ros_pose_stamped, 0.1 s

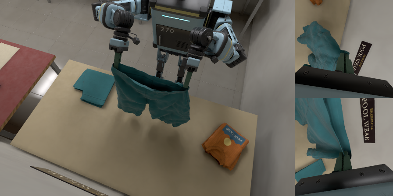R 599 -168 556, 70 0 -71, 71 -1 70, 2. L 601 169 556, 70 -1 -71, 71 0 70, 3. Base. Camera 1038 159 1239, -42 -17 -89, -33 94 -3
right_pose: {position: {x: 0.5992, y: -0.1681, z: 0.5564}, orientation: {x: 0.658, y: 0.650, z: 0.273, w: 0.266}}
right_gripper: {position: 0.0020}
left_pose: {position: {x: 0.6005, y: 0.1690, z: 0.5560}, orientation: {x: 0.656, y: 0.652, z: 0.266, w: 0.272}}
left_gripper: {position: 0.0026}
base: {forward: 0.0000, left: 0.0000, turn_left: 0.000}

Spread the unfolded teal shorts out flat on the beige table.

right_pose: {position: {x: 0.5989, y: -0.1682, z: 0.5569}, orientation: {x: 0.657, y: 0.650, z: 0.273, w: 0.267}}
right_gripper: {position: 0.0000}
left_pose: {position: {x: 0.6002, y: 0.1691, z: 0.5564}, orientation: {x: 0.655, y: 0.653, z: 0.266, w: 0.272}}
left_gripper: {position: 0.0024}
base: {forward: 0.0001, left: -0.0002, turn_left: 0.000}
